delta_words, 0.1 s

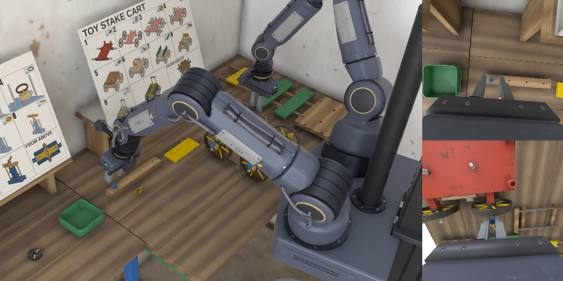R 208 1068 1469, 0 100 1, -77 -1 64, 11. L -210 1097 1157, -27 94 22, 63 0 78, 28. Base. Camera 1967, 4 64 77, 100 -6 0

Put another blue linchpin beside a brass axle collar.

R down 5 close 11 L right 0 B500500500
